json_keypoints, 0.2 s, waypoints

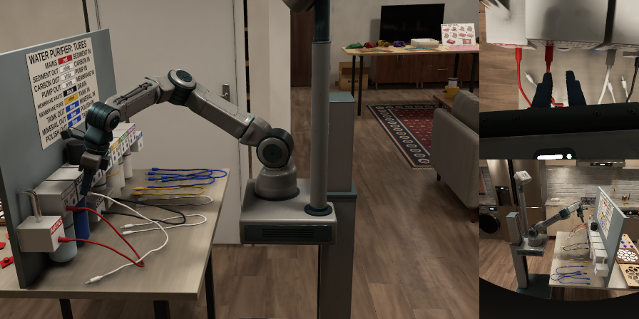R 597 324 241, 35 5 -94, 15 -99 1, 19. Base. Camera 23 1564 768, 10 -94 -33, -100 -9 -4
{"arm": {"points": [555.4, 317.8, 353.1, 594.1, 343.0, 240.6, 600.1, 304.2, 240.8]}, "base": [0.0, 0.0, 0.000]}

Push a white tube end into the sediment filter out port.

{"arm": {"points": [545.9, 359.8, 340.9, 580.9, 389.8, 228.4, 592.0, 352.1, 228.6]}}
